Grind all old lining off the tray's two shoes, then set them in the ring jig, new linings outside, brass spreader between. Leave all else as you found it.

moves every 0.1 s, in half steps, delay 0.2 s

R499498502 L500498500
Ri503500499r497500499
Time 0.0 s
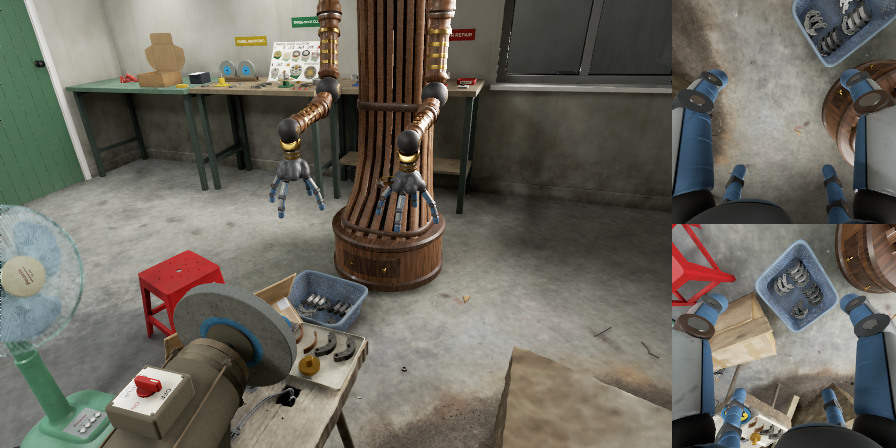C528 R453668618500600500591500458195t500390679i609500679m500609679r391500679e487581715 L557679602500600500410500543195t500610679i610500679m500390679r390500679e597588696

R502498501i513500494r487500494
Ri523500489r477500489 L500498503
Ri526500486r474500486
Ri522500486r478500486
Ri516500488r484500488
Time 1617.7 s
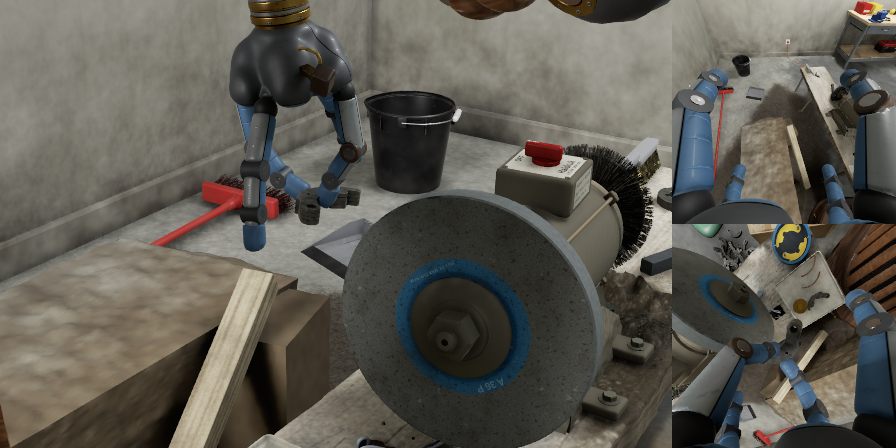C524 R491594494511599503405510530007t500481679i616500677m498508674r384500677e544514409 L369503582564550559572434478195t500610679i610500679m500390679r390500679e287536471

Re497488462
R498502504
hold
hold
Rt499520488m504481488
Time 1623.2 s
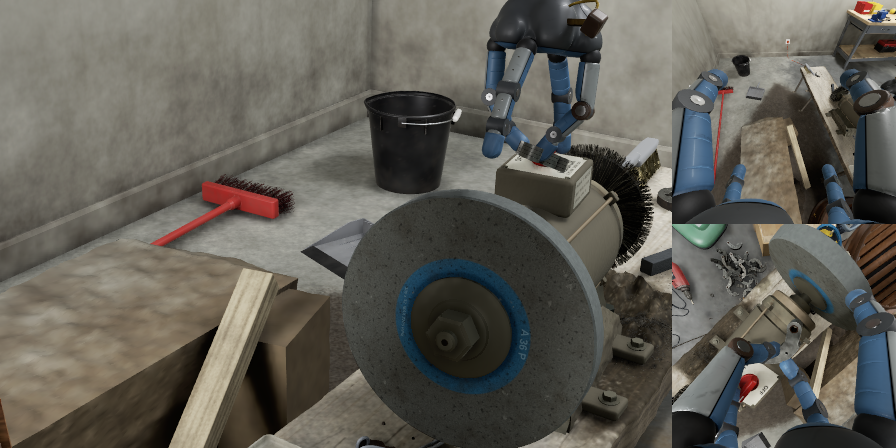C524 R554596534488597477414501552007t500481679i616500677m497508674r385489677e549508450 L370503582564550559572434478195t500610679i610500679m500390679r390500679e287536471

R477490498
R491470500e503498488
R503454503
R503468503
R499490502
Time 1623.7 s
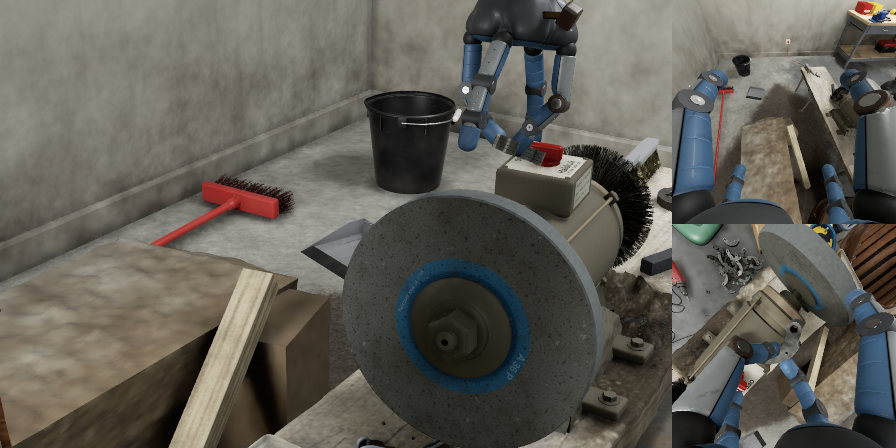C524 R550590534488597478413500549007t500481679i616500677m497508674r384500677e549508449 L369503582564550559572434478195t500610679i610500679m500390679r390500679e287536471

R498500504
hold
hold
hold
hold
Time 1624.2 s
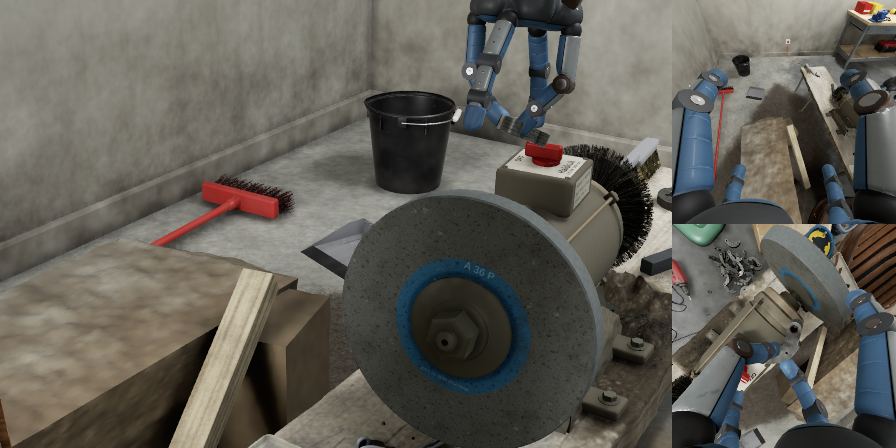C524 R550588535487597478413500549007t500481679i616500677m497508674r384500677e550507449 L369503582564550559572434478195t500610679i610500679m500390679r390500679e287536471

R449498471503500497500
R399496442506500496500m501481486
R376494430506500496500
R378492430506500496500
R378496430506500496500
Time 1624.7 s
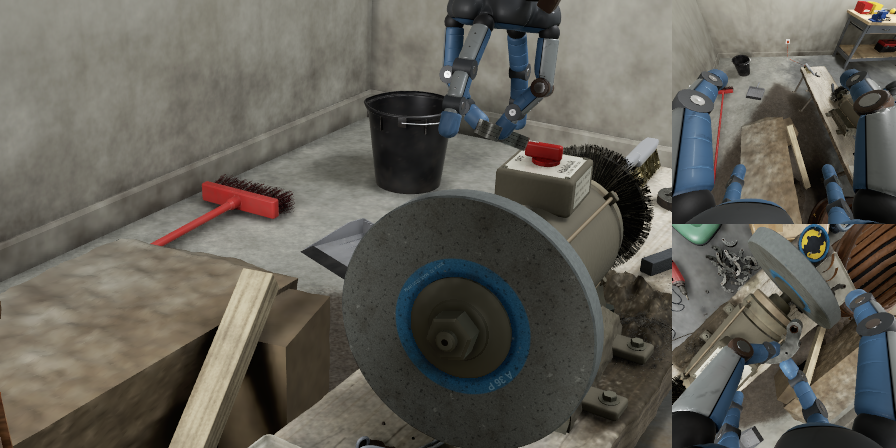C524 R536587526490598481413500549006t500481679i616500677m497508674r384500677e546514435 L370503582564550559572434478195t500610679i610500679m500390679r390500679e287536471

R379500433506500496500
R384516442504506491500e481516448
R390540451501514483500e488510473
R409570468501524474500e471528496
R428590485501532468500e451544511
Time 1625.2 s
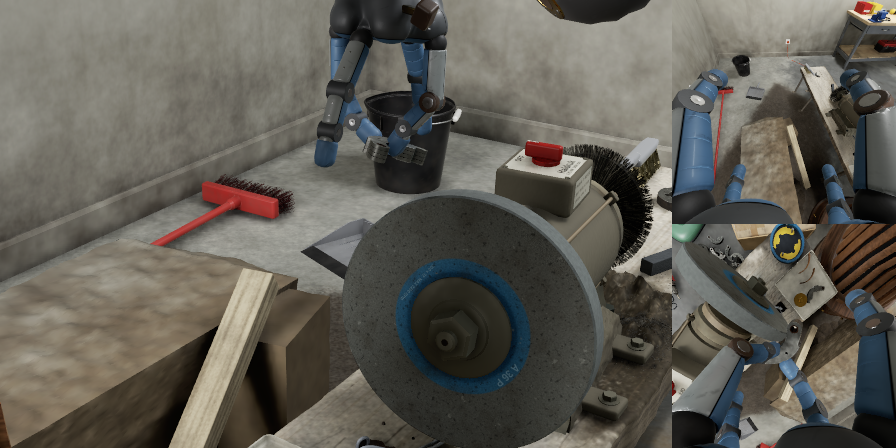C524 R505589509497599488414504552006t500481679i616500677m497508673r384500677e539521421 L369503582564550559572434478195t500610679i610500679m500390679r390500679e287536471

R455592493502528470500
R484582493504520476500
R519566491502512486500
R542548490
R543532493
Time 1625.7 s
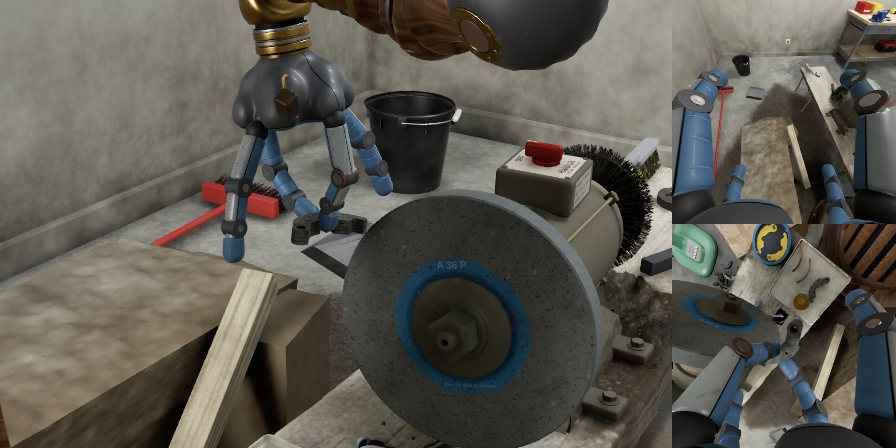C524 R493611505520597489432522570006t500481679i616500677m497508673r384500677e529531423 L369503582564550559572434478195t500610679i610500679m500390679r390500679e287536471

R528520495
R514510498
hold
hold
hold
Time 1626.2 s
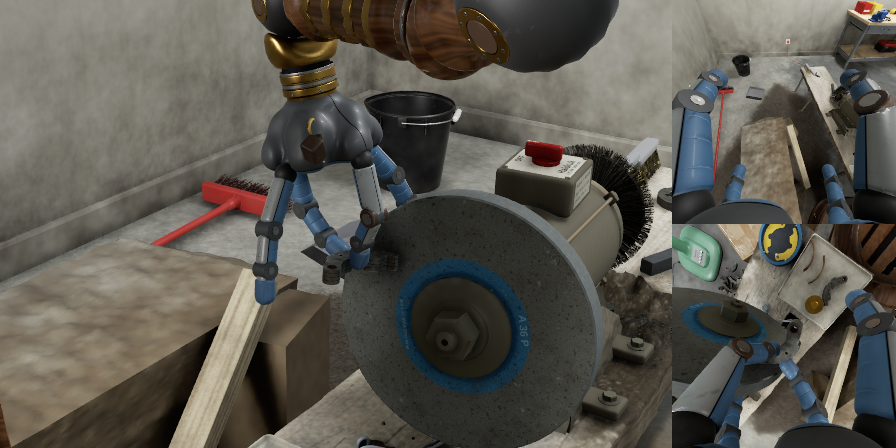C524 R502617502520597488433522571006t500481679i616500677m497508673r384500677e531529420 L369503582564550559572434478195t500610679i610500679m500390679r390500679e287536471

hold
hold
hold
R499500502
Re511492494
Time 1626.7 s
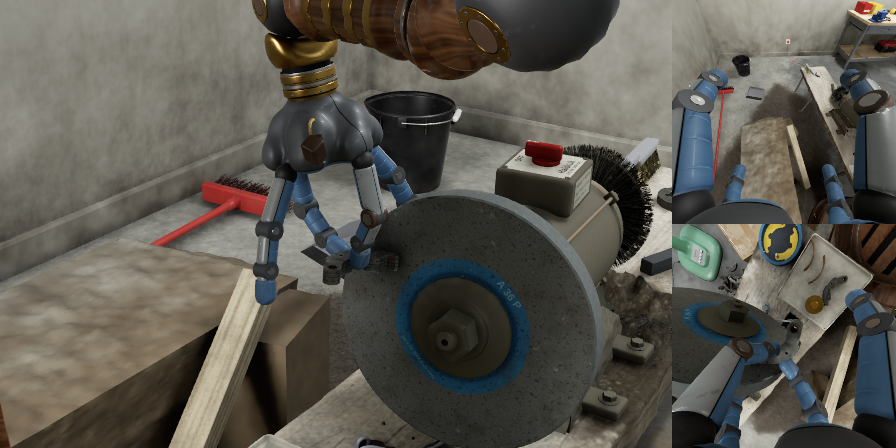C524 R502617503520597489433522570006t500481679i616500677m497508673r384500677e531529420 L369503582564550559572434478195t500610679i610500679m500390679r390500679e287536471

hold
hold
hold
hold
hold
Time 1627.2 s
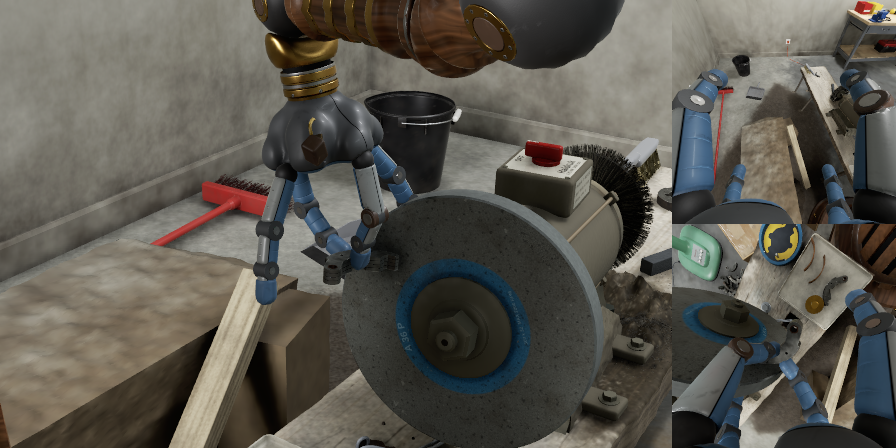C524 R502617503520597489433522571006t500481679i616500677m497508673r384500677e531528421 L369503582564550559572434478195t500610679i610500679m500390679r390500679e287536471

hold
hold
hold
hold
hold
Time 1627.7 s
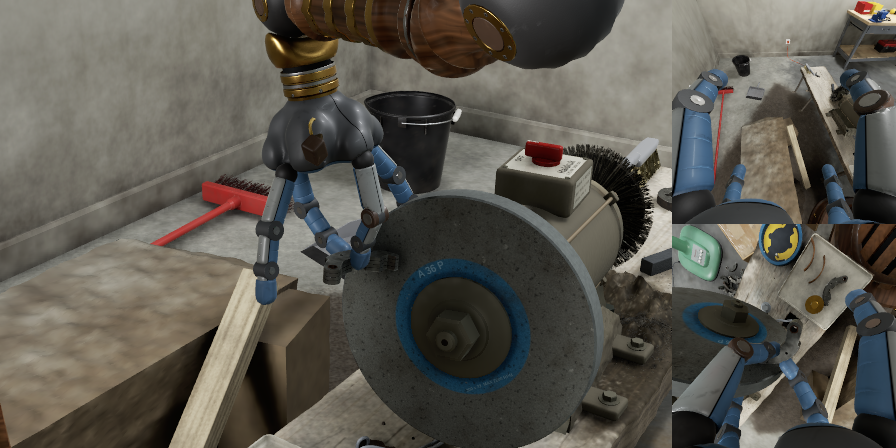C524 R502617503520597489433522571006t500481679i616500677m497508673r384500677e531528421 L369503582564550559572434478195t500610679i610500679m500390679r390500679e287536471

hold
hold
hold
hold
hold
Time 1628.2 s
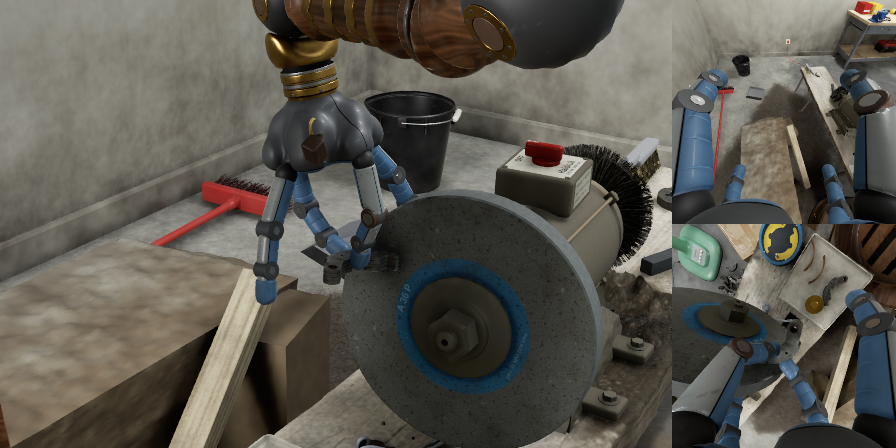C524 R502617503520597489433522571006t500481679i616500677m497508673r384500677e531528421 L369503582564550559572434478195t500610679i610500679m500390679r390500679e287536471

hold
hold
hold
hold
hold
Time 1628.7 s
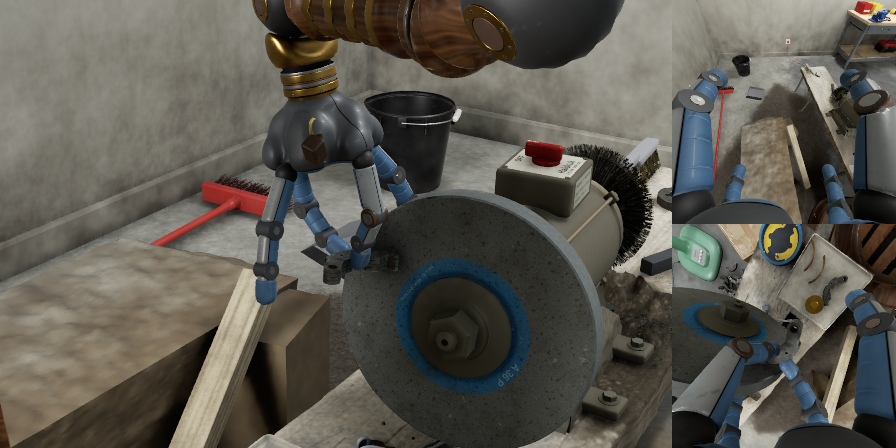C524 R502617503520597489433522571006t500481679i616500677m497508673r384500677e531528421 L369503582564550559572434478195t500610679i610500679m500390679r390500679e287536471

hold
hold
hold
hold
hold
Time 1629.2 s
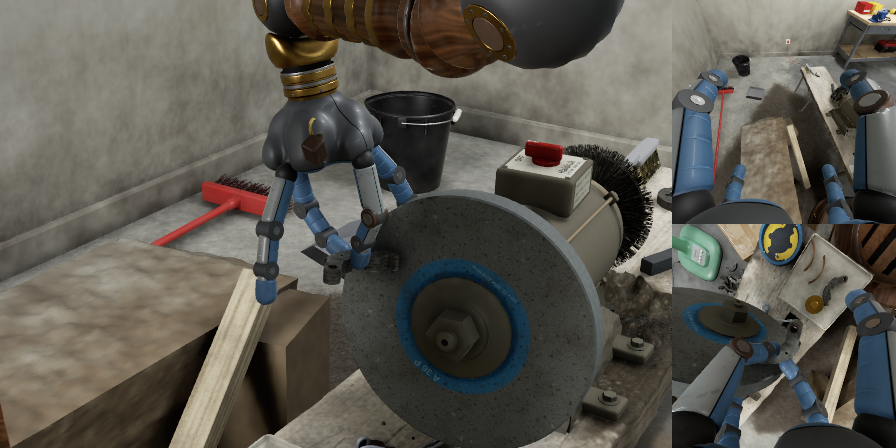C524 R502617503520597489433522571006t500481679i616500677m497508673r384500677e531528421 L369503582564550559572434478195t500610679i610500679m500390679r390500679e287536471

hold
hold
R501500507497498501500
R503500512
R502502514497498501500
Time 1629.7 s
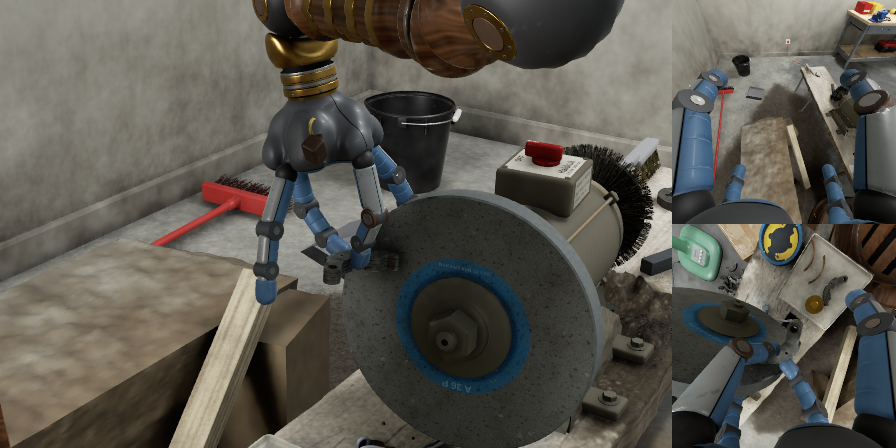C524 R502617503520597488432522570006t500481679i616500677m497508673r384500677e531528421 L369503582564550559572434478195t500610679i610500679m500390679r390500679e287536471

R503502512
hold
hold
hold
hold
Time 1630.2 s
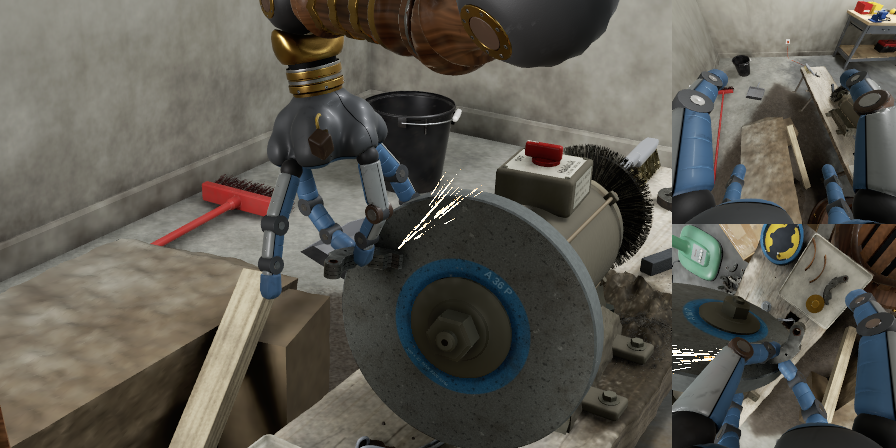C524 R503617504519597487432523570006t500481679i616500677m494507673r384500677e531529423 L369503582564550559572434478195t500610679i610500679m500390679r390500679e287536471

Rm505482488
hold
hold
hold
hold
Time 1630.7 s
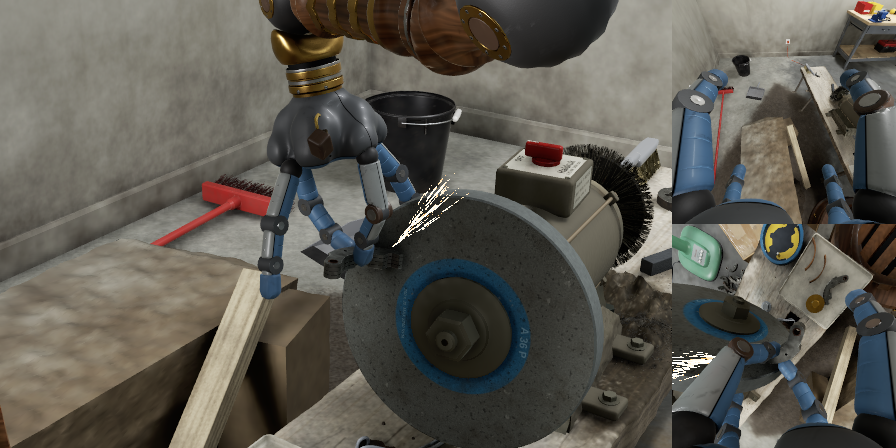C524 R503617504519597487432523570006t500481679i616500677m495507673r384500677e531529423 L369503582564550559572434478195t500610679i610500679m500390679r390500679e287536471

hold
R499502506497498501500
hold
hold
R502502505m506482488
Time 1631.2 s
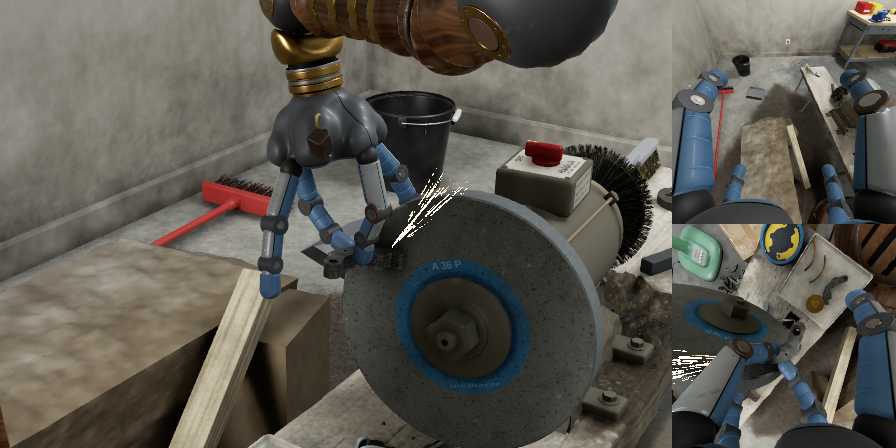C524 R503617505519597486432524569006t500481679i616500677m494507673r384500677e531529424 L369503582564550559572434478195t500610679i610500679m500390679r390500679e287536471

hold
hold
hold
hold
hold
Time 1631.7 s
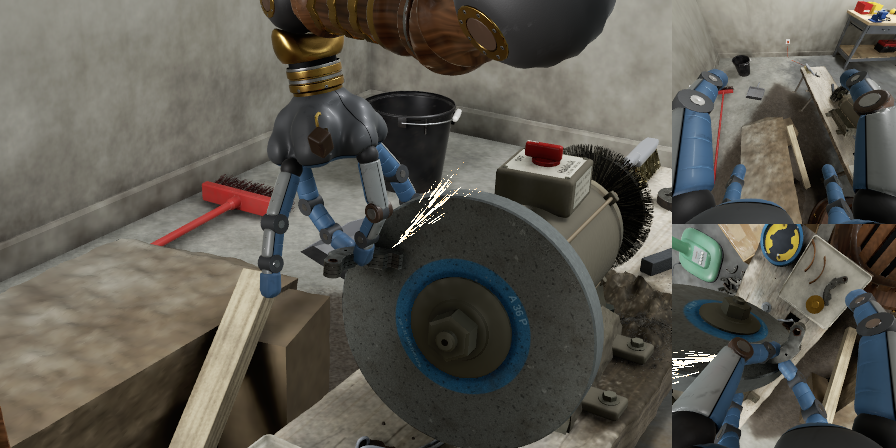C524 R503617505519597486432524570006t500481679i616500677m494507673r384500677e531529424 L369503582564550559572434478195t500610679i610500679m500390679r390500679e287536471

Rm508482488
hold
hold
hold
R501504507502498501500
